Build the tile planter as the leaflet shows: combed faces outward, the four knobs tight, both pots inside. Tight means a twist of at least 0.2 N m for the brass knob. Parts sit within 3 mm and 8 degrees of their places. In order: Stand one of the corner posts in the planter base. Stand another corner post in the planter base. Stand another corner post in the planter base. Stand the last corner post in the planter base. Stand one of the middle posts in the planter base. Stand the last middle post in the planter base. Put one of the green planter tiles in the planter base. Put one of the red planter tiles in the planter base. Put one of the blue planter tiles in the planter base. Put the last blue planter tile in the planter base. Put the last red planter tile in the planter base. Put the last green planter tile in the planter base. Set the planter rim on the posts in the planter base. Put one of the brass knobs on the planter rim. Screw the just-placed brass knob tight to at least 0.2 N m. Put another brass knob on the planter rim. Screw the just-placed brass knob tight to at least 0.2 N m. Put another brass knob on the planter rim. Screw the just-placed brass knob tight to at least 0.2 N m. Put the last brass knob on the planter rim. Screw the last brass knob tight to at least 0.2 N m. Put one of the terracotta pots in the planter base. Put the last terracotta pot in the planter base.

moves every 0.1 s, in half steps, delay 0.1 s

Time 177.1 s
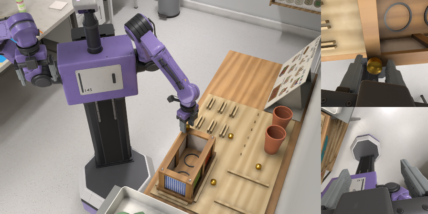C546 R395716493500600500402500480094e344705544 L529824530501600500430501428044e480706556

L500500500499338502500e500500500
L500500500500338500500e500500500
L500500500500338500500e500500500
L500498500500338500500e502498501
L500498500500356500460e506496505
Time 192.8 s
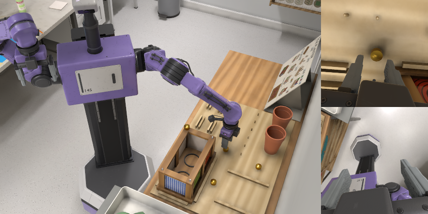C546 R395716493500600500402500480094e344705544 L577849527500600500446500416041e514738529

hold
hold
hold
L501520496
L499538492
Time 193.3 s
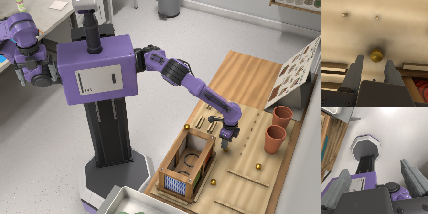C546 R395716493500600500402500480094e344705544 L577850527500600500446500416041e515739529

L498550493e512534489
L499550494e512536489
L498538499
L500524500
hold
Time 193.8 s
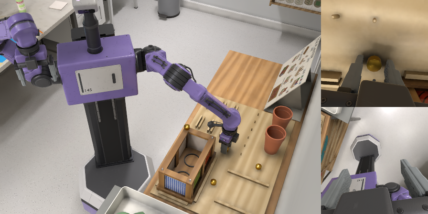C546 R395716493500600500402500480094e344705544 L577858525500600500446500416041e517744527

L500504500500500500460
hold
hold
hold
hold
Le517480517
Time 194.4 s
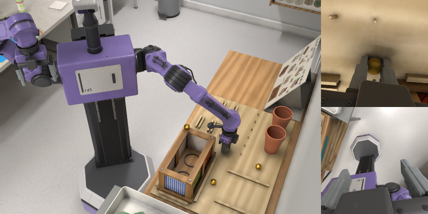C546 R395716493500600500402500480094e344705544 L577860525500600500446500416026e517745527

Le539466535
Le553456549
L500500500e557456557
Le557462560
Le554468560
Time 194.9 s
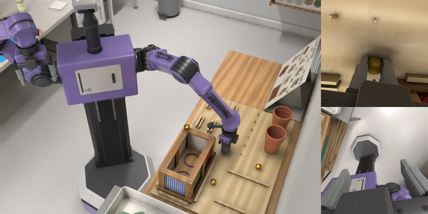C546 R395716493500600500402500480094e344705544 L577860526500600500446500416026e524740533

Le553474559
Le550480559
Le548486558
Le544490557
L501482498e529482550
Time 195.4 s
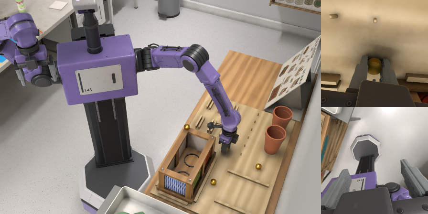C546 R395716493500600500402500480094e344705544 L576860526500600500446500416026e535734544

L501456498e507466539
L501414498
L500374500
L496344499
L490328497502494501500
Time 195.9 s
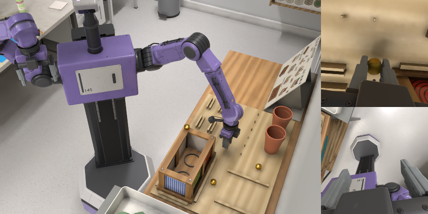C546 R396716493500600500402500480094e344705544 L577849525500600499446500416026e535726553

L468340482502476501500
L439366460502452501500
L406404435502426501500
L378438415502406501500
L359464404502394501500
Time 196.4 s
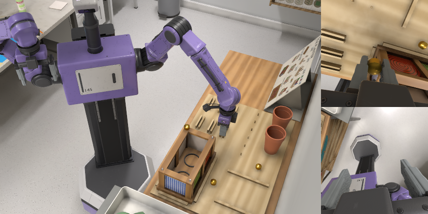C546 R395716494500600500402500480094e344705544 L567819519500600500471500404026e517710557

L351478398500386500500
L347484397499384502500e368512453
L347486397499382502500e383514469
L345486398499382502500e410512483
L345486398499382502500e434508492
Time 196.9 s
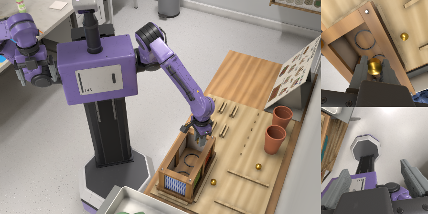C546 R395716493500600500402500480094e344705544 L538814499501600500546500411026e490710548

L347484397499384502500e454508496
L347484397499384502500e467510493
L362498407499396502500e479516485
L383518422499412502500e490522474
L418540445499438502500e504524470
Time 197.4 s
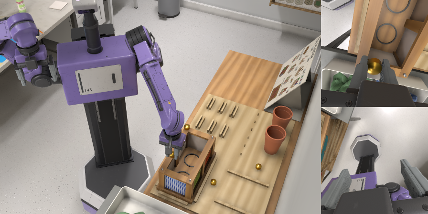C546 R395716493500600500402500480094e344705544 L509811480501600501595499468026e480712546

L451554468499462502500e511524470
L476550485
hold
hold
hold
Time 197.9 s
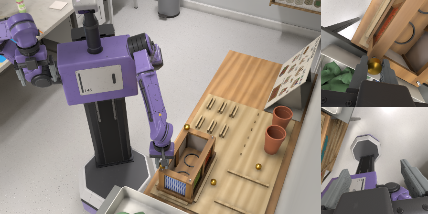C546 R395716493500600500402500480094e344705544 L500820475500600500599500490026e481716541

hold
hold
hold
L503500500
L503502500
L503504500
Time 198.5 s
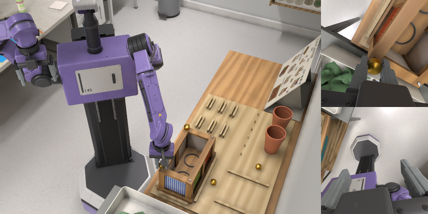C546 R395716493500600500402500480094e344705544 L500820475500600500600500490026e481716541

L501508498
L501512498
L500514500
L500516500
L500514500
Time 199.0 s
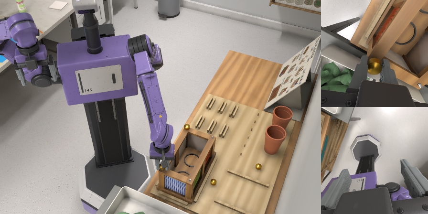C546 R395716493500600500402500480094e344705544 L501822475500600500599500490026e481717540

L500510500
hold
hold
hold
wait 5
L500500500500550500500
